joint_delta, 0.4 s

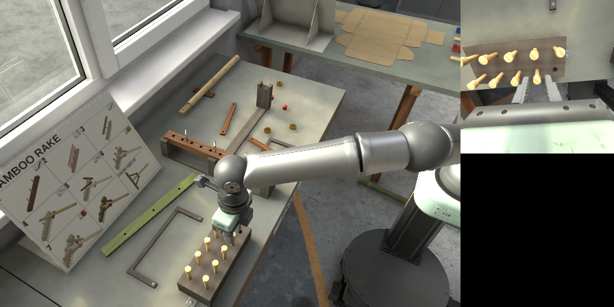R joints 29 63 -43 55 39 74 26, 511 -498 101, 0 1 -100, -100 0 0, 29. Torso joints 476. Camera 932 -272 878, -61 -34 -72, -48 88 0

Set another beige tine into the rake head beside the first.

R497502502510501485497500
